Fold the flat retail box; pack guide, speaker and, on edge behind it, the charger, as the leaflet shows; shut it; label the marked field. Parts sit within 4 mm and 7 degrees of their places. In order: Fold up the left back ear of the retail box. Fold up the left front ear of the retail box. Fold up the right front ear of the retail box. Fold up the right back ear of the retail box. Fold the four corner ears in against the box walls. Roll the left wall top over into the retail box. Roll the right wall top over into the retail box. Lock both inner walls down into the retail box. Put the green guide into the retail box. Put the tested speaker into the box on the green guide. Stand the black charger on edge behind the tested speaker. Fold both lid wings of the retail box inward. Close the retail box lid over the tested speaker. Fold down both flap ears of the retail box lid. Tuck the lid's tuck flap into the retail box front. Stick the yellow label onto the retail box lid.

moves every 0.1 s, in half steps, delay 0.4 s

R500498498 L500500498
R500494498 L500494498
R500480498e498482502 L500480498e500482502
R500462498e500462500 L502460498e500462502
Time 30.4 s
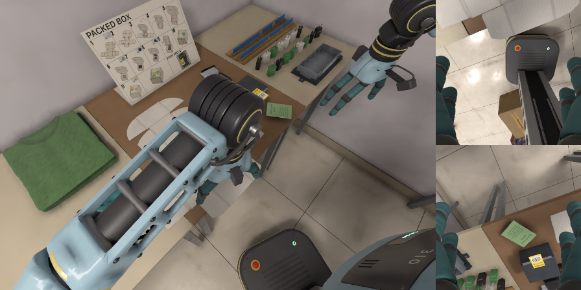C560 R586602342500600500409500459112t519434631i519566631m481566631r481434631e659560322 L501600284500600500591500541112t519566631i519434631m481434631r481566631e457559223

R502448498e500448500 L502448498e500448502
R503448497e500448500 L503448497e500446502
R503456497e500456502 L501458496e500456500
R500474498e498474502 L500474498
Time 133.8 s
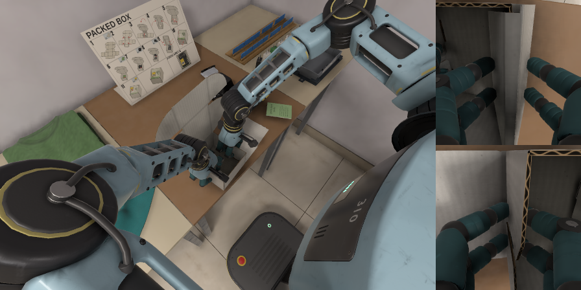C560 R506657333494599492439490421000t518495630i519508627m481507628r481493628e570560360 L489652311514597518440522423025t519523630i519482629m481482629r481523629e464542252

L496500491t500491498i500511497m500512496r500488497
L495500493i500513496m500513495r500487496
L497500493t500490497i500514495m500515494r500486495
Li500515493m500516493r500485494
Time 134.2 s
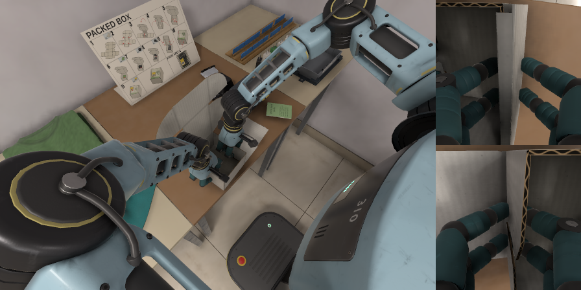C560 R506657333494599492439490421000t518495630i519508627m481507628r481493628e570560360 L488652310512598515440519423015t519518629i519487629m481487629r481518629e465542252

L501500496t500489495i500515493r500484493
Lt500489495m500515493r500483493
L502500498495500505500t500488496i500513495m500514494r500483493
L502502500488500508500
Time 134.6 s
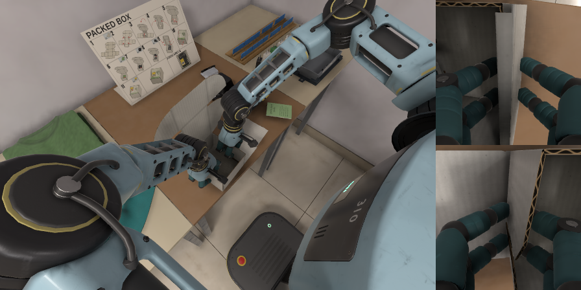C560 R506657333494599492439490421000t518495630i519509628m481507628r481494628e570560360 L488652309512598516440519423012t519517630i519489629m481489629r481517629e464542252

L504500501488500508500r500485494
L502500500i500514494m500514493
Li500513494
hold
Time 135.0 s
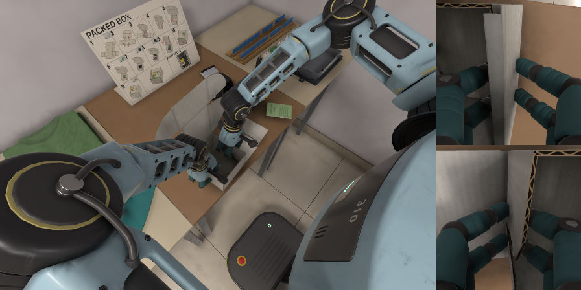C560 R506657333494599492439490421000t518495630i519509628m481507628r481493628e570560360 L488653309510599513439516422004t519512628i519492628m481492628r481512628e465542253

hold
hold
hold
L501500496
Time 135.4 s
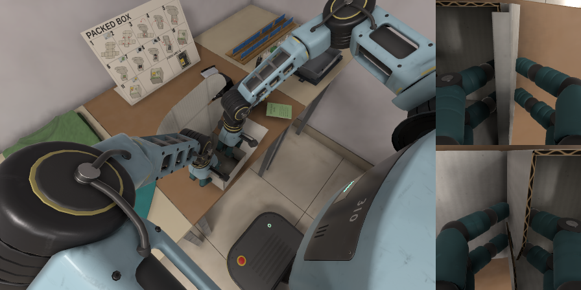C560 R506657333494599492439490421000t518495630i519509628m481507628r481493628e570560360 L488653309508599509439512422004t519513629i519493628m481492628r481512629e466542255

hold
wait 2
R497498493500502500500 L495498495500502500500
R492498488500504500500 L488498491500504500500
R486498480500510500500e478496489 L478498487500508500500
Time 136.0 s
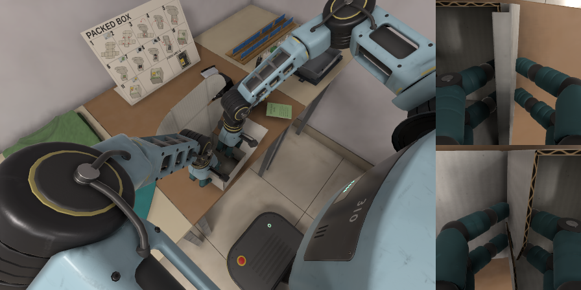C560 R506657333494599492439490421000t518495630i519509628m481507628r481493628e570560360 L488653309508599509439512422004t519513629i519493628m481492628r481512629e466542255

R479498475500512500500 L469498483502512500500
R474498470500516502500 L464498480502516500500
R473498465500516502500 L462500477500516500500
R476498468500516500500 L466500480500514502500e473518467
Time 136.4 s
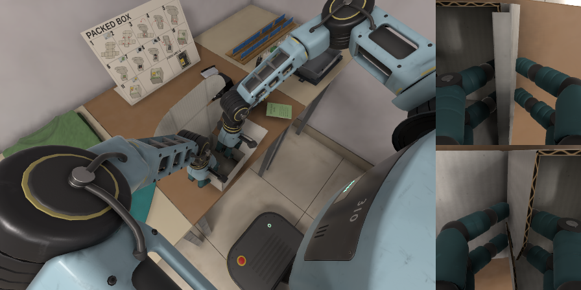C560 R505657331494599492437490423000t518495630i519509628m481507628r481493628e568560359 L486653308508599509437512423004t519513629i519493628m481492628r481512629e465542253

R481498473500512500500 L471500483500512502500e474520470
R486500480500508500500 L478500487500510502500e477520474
R490500488500506502500 L485500493500506500500e484516482
Le490512490
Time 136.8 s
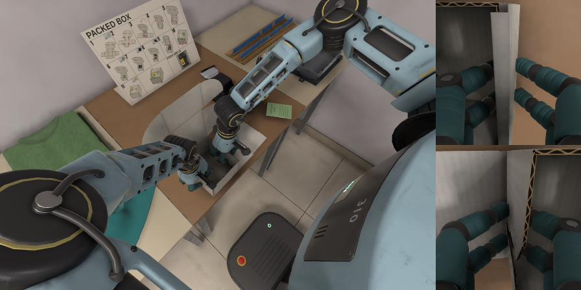C560 R501657326493599492431489428000t518495630i519509628m481507628r481493628e564560357 L480653305509599509431513429004t519512629i519493628m481492628r481513629e462543249

hold
hold
hold
L500498498t500489495m500513494
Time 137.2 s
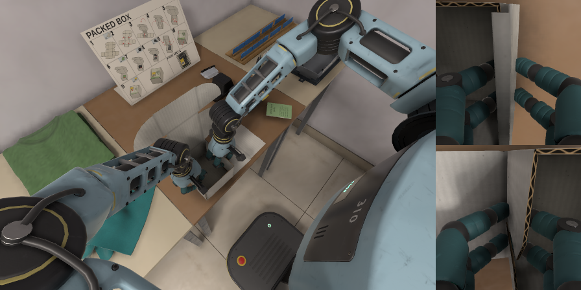C560 R498657323492599493427489432000t518495630i519509628m481507628r481493628e560560355 L476653303509599508427512433004t519512629i519493628m481492628r481513629e457546244

Rt500506497i500493497m500493497r500507497 Lt500492497i500509496m500510496r500488495
Rt500502499i500498499m500498499r500502499 Lt500497499i500503499m500503499r500496499
Rt500499500i500501500m500501500r500499500 Lt500501500i500499500m500499500r500501500
Rt500497500i500503500m500503500r500497500 Lt500503500i500497500m500497500r500503500
Rt500497500i500503500m500503500r500497500 Lt500505500i500495500m500495500r500505500
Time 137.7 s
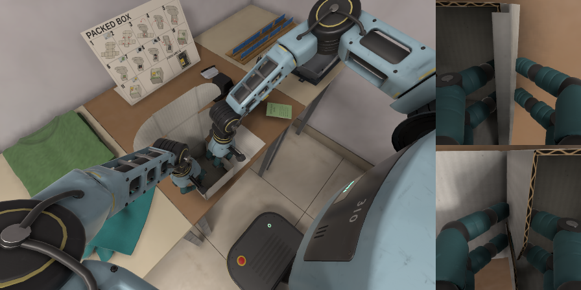C560 R498657323492599492427489432000t518495630i519509628m481507628r481493628e561560355 L476653303509599508427512433004t519512629i519492628m481492628r481512629e457546244

Lt500509501i500488501m500488501r500509501
Rt500494500i500502501m500502501r500498501 Lt500507501i500488502m500488502r500507501
Rt500494501i500501502m500502502r500497502 Lt500504501r500505501
Ri500502502m500503502r500496502 Lr500502501
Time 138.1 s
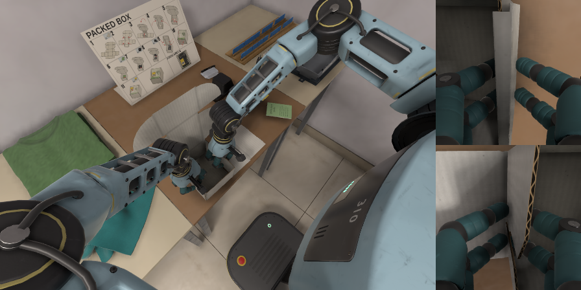C560 R498657323492599492427489432003t518492630i519511628m481510628r481491628e561560355 L476653303509599508427512432010t519516629i519489629m481489628r481516629e457546244

Rt500497501i500502502m500503502r500496502 Lt500501501m500498501
Lr500501501
Ri500501501m500502501r500498501 Li500499501
hold
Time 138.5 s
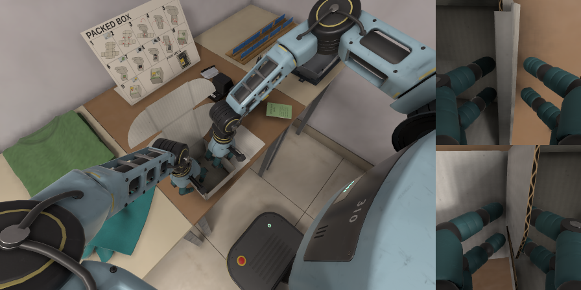C560 R498657323492599492427489432010t518487630i519513629m481512629r481488629e561560355 L476653303509599508427512432028t519522630i519479630m481478630r481522630e457546244

hold
R502458498 L501488496502500498500
R502416498 L499478496505500495500e484506470
R507388504497500503500 L499468496508500492500e477510456
R518390512492500508500 L499468496510502490500e476514452
R535420528484500517500 L500474498508500492500e482514463
R550452544474500525500 L502480498e487512475
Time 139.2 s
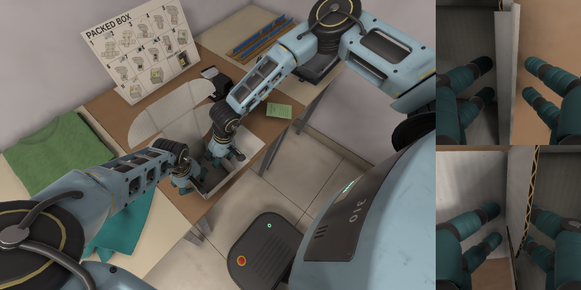C560 R498654323492599493427489432014t518485631i519515631m481515631r481485631e562557356 L475652303510599509427513433030t519523631i519477631m481477631r481523631e456546241

R560478554468500532500 L502490500500500498500
R561490557468500534500 L502494500
R561494555468500534500
R560494554468500534500
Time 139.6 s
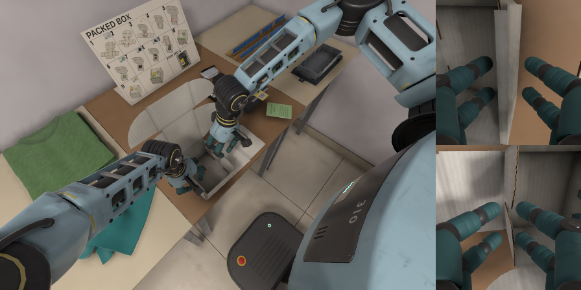C560 R500637325487598489428483433014t518485631i519515631m481515631r481485631e572551359 L475647302514598514428520434030t519523631i519477631m481477631r481523631e453547235

R560494554468500534500
R560494554468500534500
R560496554470500534500
R556496552470500532500
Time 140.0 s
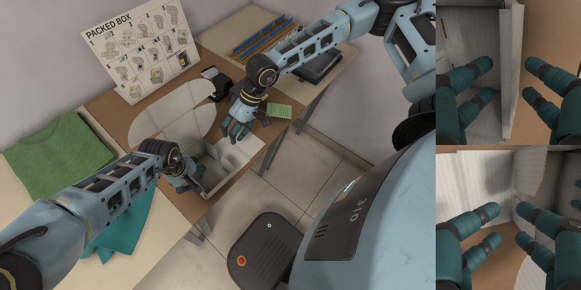C560 R512634336466588468435453440014t518485631i519515631m481515631r481485631e605560366 L475646303515598514428521434030t519523631i519477631m481477631r481523631e452548233

R539496535481500522500
hold
R504498501497498503500 L500500498
hold
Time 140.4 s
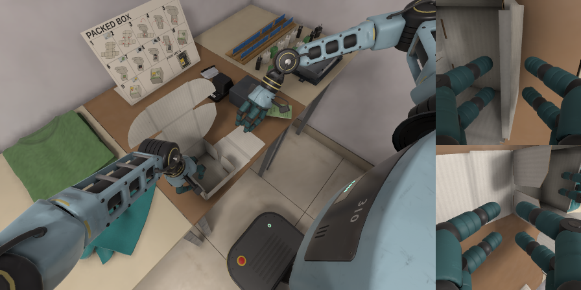C560 R522633346448571453447430452014t518485631i519515631m481515631r481485631e624569362 L475646303515598514428521434030t519523631i519477631m481477631r481523631e452548233

hold
hold
Lt500495500i500506500m500505500r500494500
hold
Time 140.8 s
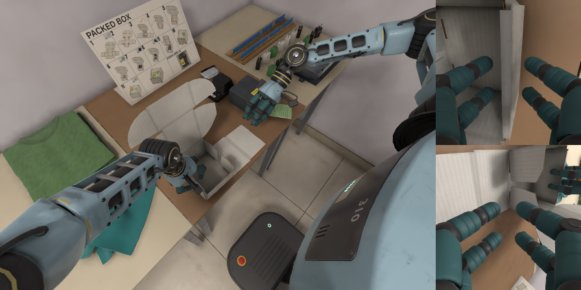C560 R525633349444564448453423456014t518485631i519515631m481515631r481485631e626570361 L475646303515598514428521434030t519523631i519477631m481477631r481523631e452548234

Lt500495500i500506500m500505500r500494500
Lt500495500i500506500m500505500r500494500
Lt500495500i500506500m500505500r500494500
Lt500495500i500506500m500505500r500494500
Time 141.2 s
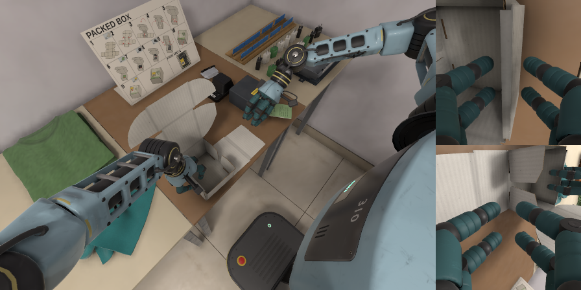C560 R525633349444564448453423456014t518485631i519515631m481515631r481485631e626570361 L475646303515598514428521434026t519521631i519479631m481479631r481521631e452548234

Lt500495500i500506500m500505500r500494500
Lt500495500i500506500m500505500r500494500
Lt500495500i500501499m500505500r500499499
Lt500496498i500507497m500505498r500493497
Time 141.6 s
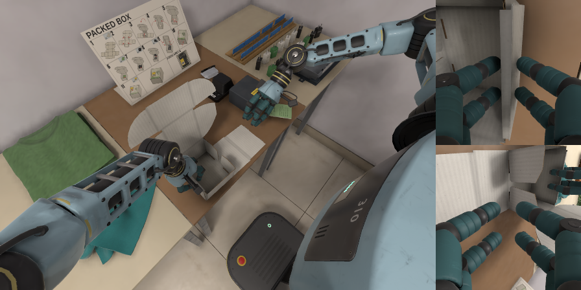C560 R525633349444564448453423456014t518485631i519515631m481515631r481485631e626570361 L475646303515598514428521434012t519515631i519486631m481485631r481514631e452548234

Lt500490495i500518491m500516492r500483491
Lt500484491i500528484m500525486r500473485
Lt500483490i500529482m500526484r500472483
Lt500483491i500528483r500473484
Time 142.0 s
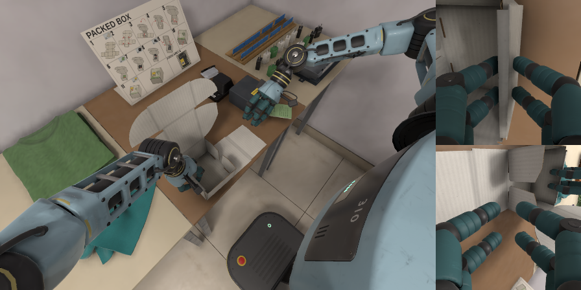C560 R525633349444564448453423456014t518485631i519515631m481515631r481485631e626570361 L475646303515598514428521434006t519511632i519488632m481488632r481511631e452548234

hold
Lt500484492
hold
hold
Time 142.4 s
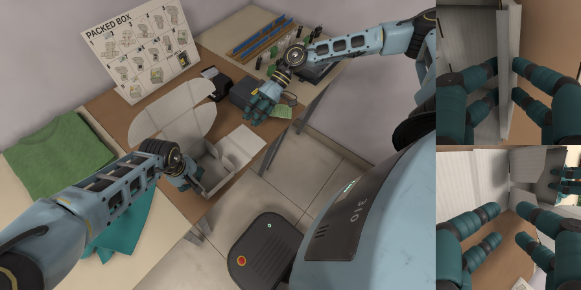C560 R525633349444564448453423456014t518485631i519515631m481515631r481485631e626570361 L475646303515598514428521434003t519509630i519490631m481490631r481509631e452548234

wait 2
Rt500486500i500486495m500486495r500491500
hold
Ri500487494m500487494r500491500
Ri500487493m500487493r500491500
Ri500488493m500488493
Rt500499500i500488492m500488492
Ri500489491m500489491
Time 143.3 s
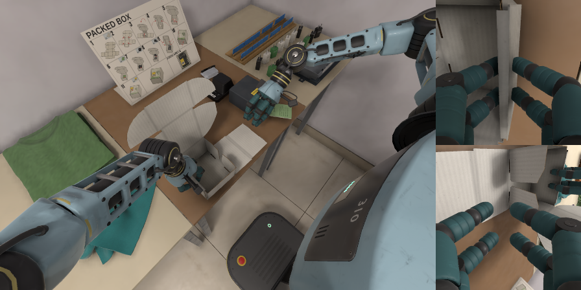C560 R525633349444564448453423456015t518473631i519504627m481504627r481478631e626570361 L475646303515598514428521434003t519509630i519490631m481490630r481509631e452548234

Ri500490491m500490491
Ri500492492m500493492
Ri500495493m500495493
Ri500497494m500497494
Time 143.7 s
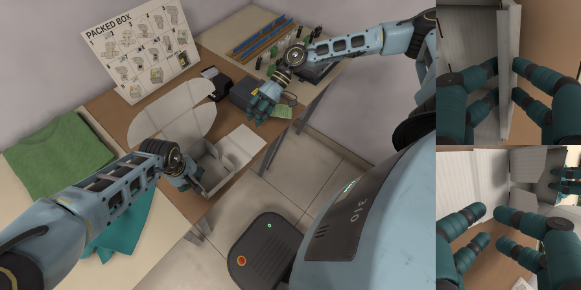C560 R525633349444564448453423456004t518470631i519491619m481491619r481471631e626570361 L475646303515598514428521434003t519509630i519490631m481490630r481509631e452548234

Ri500498495m500497495
Ri500498495m500498495
Ri500500497m500501497
Ri500498495m500499495
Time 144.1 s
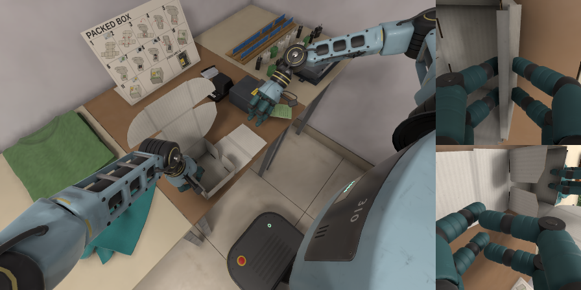C560 R525633349444564448453423456000t518470631i519482610m481482610r481471631e626570361 L475646303515598514428521434003t519509630i519490631m481490630r481509631e452548234

Ri500499495m500499495
Ri500498495m500498494
Ri500499495m500498494
Ri500499495m500499494
Ri500499495m500499495
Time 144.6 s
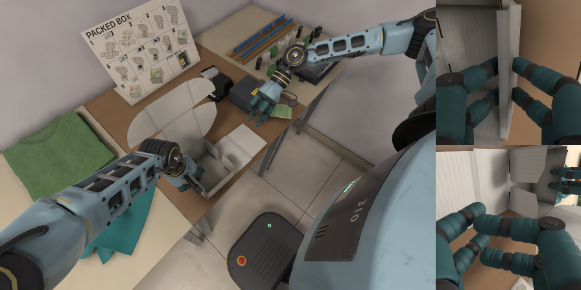C560 R525633349444564448453423456000t518470631i519480603m481481603r481471631e626570361 L475646303515598514428521434003t519509630i519490631m481490630r481509631e452548234

Ri500500495m500500495
Ri500500495m500500495
Ri500500495m500500495
Ri500500495m500500495 Li500528483m500526484
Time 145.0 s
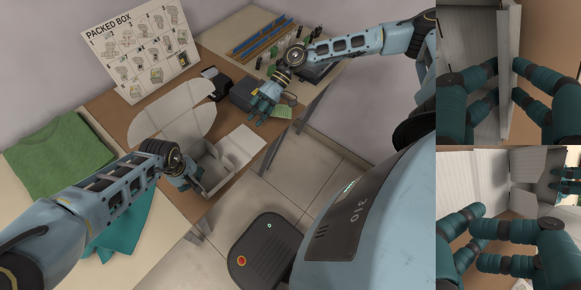C560 R525633349444564448453423456000t518470631i519479598m481479597r481471631e626570361 L475646303515598514428521434003t519509630i519490631m481490630r481509631e452548234

Ri500500495m500500495
Ri500500495m500500495
Ri500500495
R504502501
R523522515500502500500 L499500496505502497500
R544544530 L497502493508502494500e486524472
R548566533m500500499 L496504491510502490500
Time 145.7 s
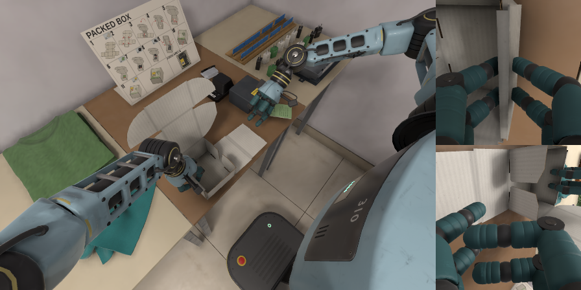C560 R525633349444564448453423456000t518470631i519478587m481479586r481471631e626570361 L475646303515598514428521434003t519509630i519490631m481490630r481509631e452548234

R537578527500502500500 L494502490510500490500e483532459
R521586515 L494502492508500492500e487530468
R509582504 L495502493506500493500e490524473
R502558498
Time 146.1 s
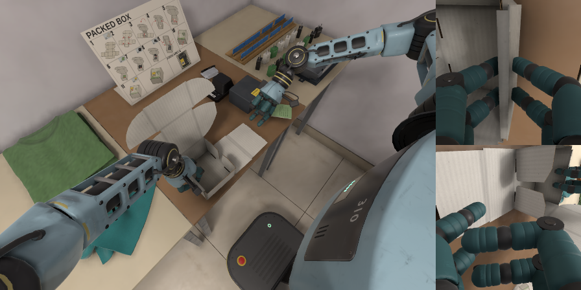C560 R530637353443564448453423457000t518470631i519478584m481479585r481471631e628571360 L475646302518597516428524435003t519509630i519490631m481490630r481509631e451551230

R500528498502500498500
L500500498
hold
hold
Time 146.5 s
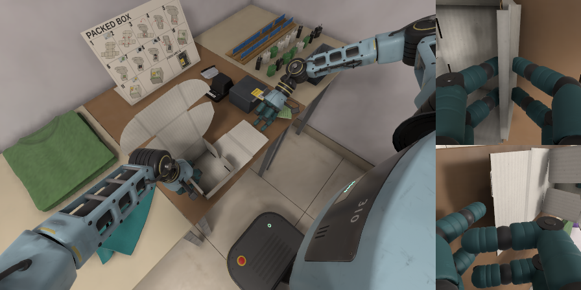C560 R533652355443563448453423458000t518470631i519478584m481479585r481471631e624575361 L474646301522595521429531436003t519509630i519490631m481490630r481509631e449555225

hold
Lt500485493m500527483r500474485
hold
hold
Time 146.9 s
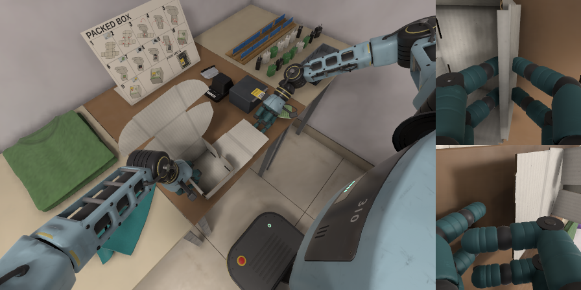C560 R533654355443564448453423457000t518470631i519478584m481479585r481471631e624576361 L474646301523595521429531436003t519509630i519490631m481490630r481509631e449555225

R500496498
hold
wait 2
R494500490 L502500498498502502500
R488502481500502500500 L504500501497502503500
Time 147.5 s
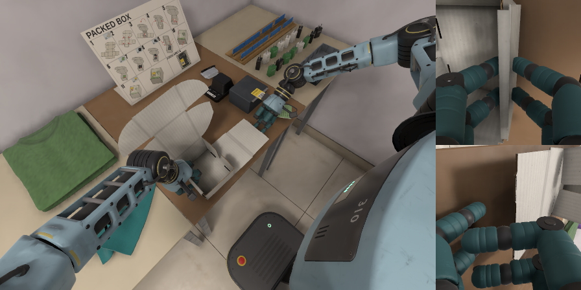C560 R533654355443564448452423457000t518470631i519478584m481479585r481471631e624576361 L474646301523595521429531436003t519510630i519490631m481490630r481509631e449555225

R481502475 L506500501495502505500
R478500472
R475496474500500502500 L504500501497500503500
R477492476497500503500 L504500501497500503500
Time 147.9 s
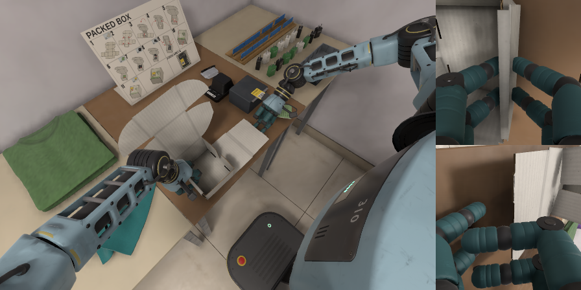C560 R533654354443564449452423457000t518470631i519478584m481479585r481471631e624576361 L474646302522596520429530436003t519510630i519490631m481490630r481509631e449555226

R482476482495500505500 L504500501497500503500
R489460487494500507500 L504500501495500505500
R490442490494500509500 L505502503492500510500
R487430485492500508500 L507502504486500515500
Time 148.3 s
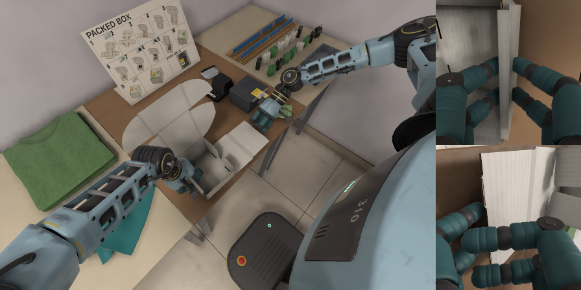C560 R529654351443564449452423458000t518470631i519478584m481479585r481471631e622576362 L475646302520596518428527436003t519510630i519490631m481490630r481509631e449554228

R478420479494500509500e508474500 L507502504484500517500
R470414471494500507500e504474501 L506502501484500517500
R459412462 L504502501486500515500
R453416455 L502502498489500514500
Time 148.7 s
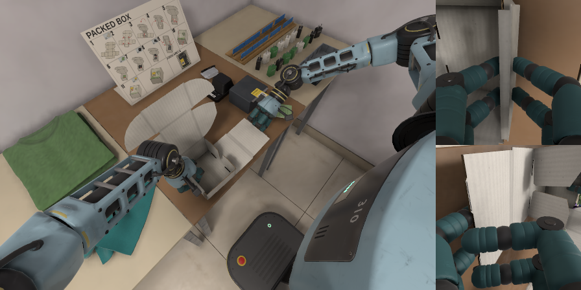C560 R526645348440559446456419461000t518470631i519478584m481479585r481470631e624575361 L475646303514598513427519435003t519510630i519491631m481490630r481509631e451551233

R444424446500498498500
R439434441505500495500 L500502498i500526485m500525485r500473484
R432446436506500491500
R431458433508500492500
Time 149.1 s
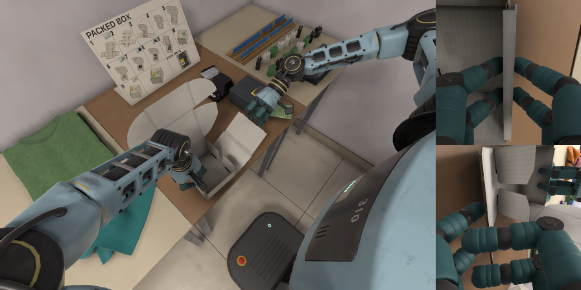C560 R519630342438556445458417463000t518470631i519478584m481479585r481470631e624570362 L476646303504600504425506434003t519510630i519491630m481491630r481510631e455549240

R434472438508500492500
R441484444508500494500
R453496455508500494500
R461506463508500494500 L500502498503500497500
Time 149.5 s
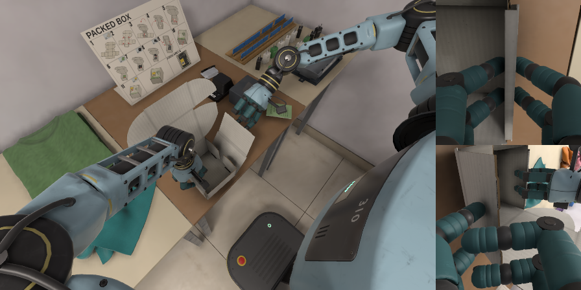C560 R508620332441561447455421460000t518470631i519478584m481479585r481470631e614565365 L476646303503600503425504434003t519510631i519492630m481491629r481510631e455548241

R470516471508500492500 L498502498506500493500
R475524474508500492500r500501499 L499502496508500490500
R480528481 L499504496511500486500
R485534484505500495500 L499504496514500485500
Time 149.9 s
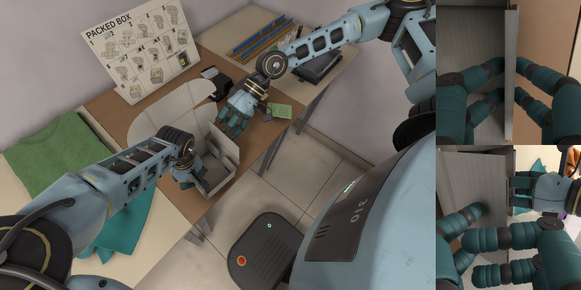C560 R499618324443565449452424456000t518470631i519478584m481479585r481470631e604561366 L476646303503600503425504434003t519510631i519492630m481491629r481510631e455548241

R489534487 L501504496516500483500
R492532490r500499501 L500504498516500483500
R495522493r500497502
Rr500498502 L500504498506500493500
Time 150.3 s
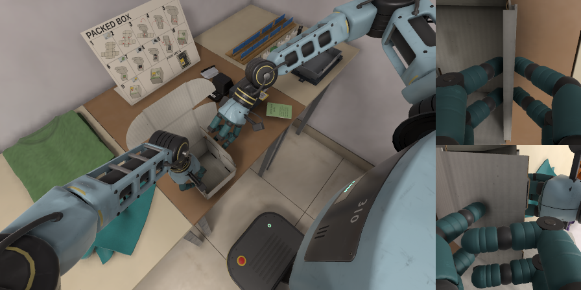C560 R494624320447570452448428453000t518470631i519478584m481479585r481471630e593558366 L476646303510599509426514434003t519510631i519491630m481491630r481510631e453550236

Rt501500500
Rr500496502
Rr500495501
Rr500494500
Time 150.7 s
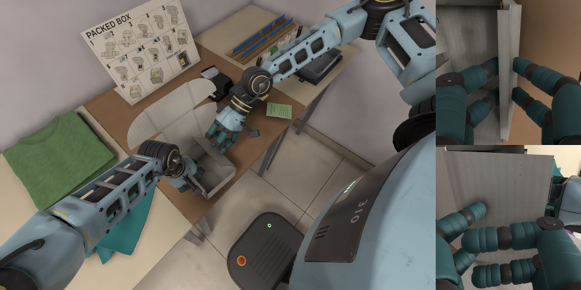C560 R493628319447571453448429453000t518470631i519478584m481479585r481471631e590558365 L476646303517597515427523435003t519510630i519491631m481490630r481509631e451552231

Rt499500500r500494499
Rt499506500i500508522m500508522r500509499 Lt500482491i500531480m500530480r500470481
R502502498500502500500t500512500i500539547m500538547r500513500 L500502498505500495500t500480489i500534477m500533477r500467478
R504502499500504500500t500512500 L500502498508500492500t500479488i500534476m500533476r500466477
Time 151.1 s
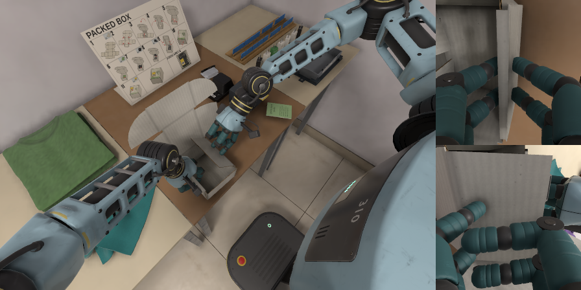C560 R493628319447571453448429452000t519470631i519478584m481479585r481470632e589558365 L476646303517597516427524435003t519510630i519490631m481490630r481509630e450553231

R504504501t500504499i500528525m500528525r500507498 L500502498508500492500
R506504501t500512495i500497501m500498501r500521492
R505506503t500518491i500477487m500477487r500530485
R507506504t500514494i500481489m500481489r500521490
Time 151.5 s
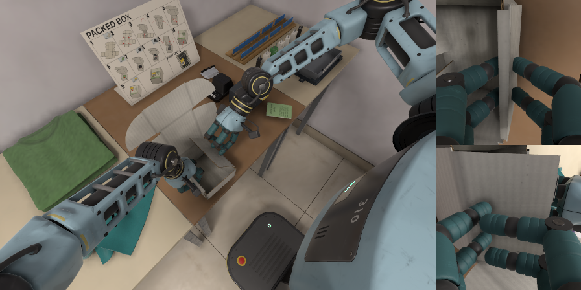C560 R494628319447571454447430453005t519480631i519502623m481501623r481477632e590558365 L475646302519596518428526436002t519509630i519491631m481490630r481509630e450554229

R507506504t500493505i500515506m500514505r500491505
R506506501t500492505i500516506
R504504501
R502504500500500498500t500495502i500509503
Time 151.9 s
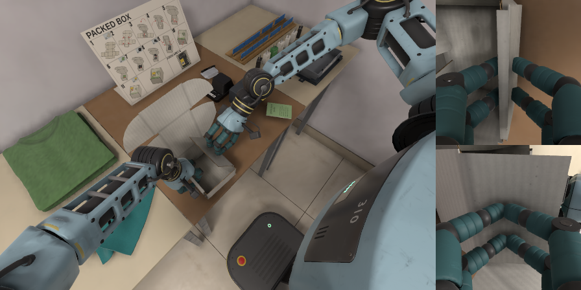C560 R494629320447571454447429453000t519491626i519501625m481503626r481492626e590558366 L475647302521596519429529436002t519509630i519491631m481490630r481509630e449554228

R500504498508500490500t500496501e475472492
R497502495517500481500t500496501i500504501
R495500493525500473500
R494500492527500469500t500499500
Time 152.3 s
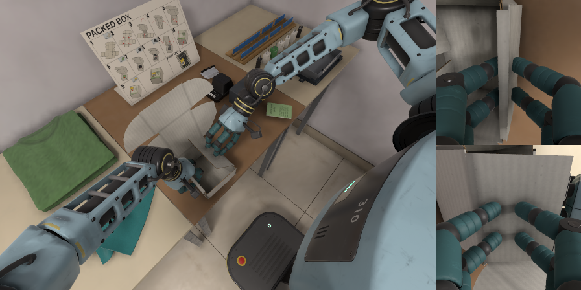C560 R495630320447571454446430453015t519484631i519516631m481516631r481484631e591559366 L475647302521596519429529436002t519509630i519491631m481490630r481509630e449554228

R497500497522500476500t500501500
Rt500502499
Ri500499500
hold
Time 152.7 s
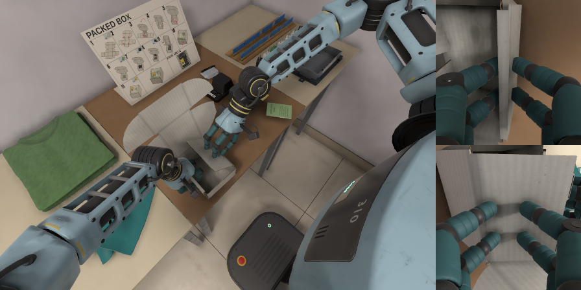C560 R495631319458583463438444446022t519481632i519519631m481517631r481483631e582549362 L475647302521596519429529436002t519509630i519491631m481490630r481509630e449555227

Ri500498500
hold
Ri500498500
hold
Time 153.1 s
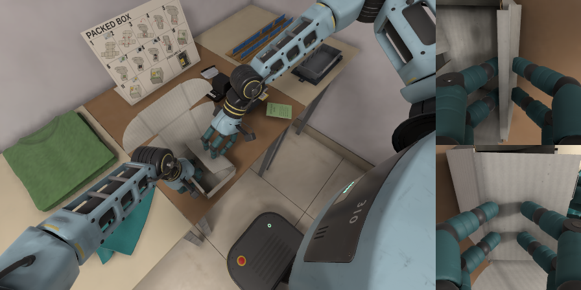C560 R495631320462587467435450443020t519483631i519519631m481517631r481483631e578546360 L475647302521596519429529436002t519509630i519491631m481490630r481509630e449555227

hold
hold
R502500498505500495500t500488500i500512499m500512500r500488500
R504500499510500490500t500476500i500528499m500524500r500476500
R506500501511500488500i500531498
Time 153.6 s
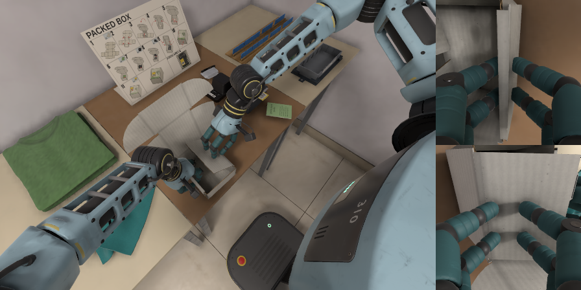C560 R494631320462587467435450443018t519483631i519518631m481517631r481483631e578546360 L475647302521596519429529436002t519509630i519491631m481490630r481509630e449555227

R505502503508500492500i500526497m500519499
R507502504i500514498m500513499 Lt500480489i500535475m500534475
R507502504i500499501m500510499
R507502504i500492502
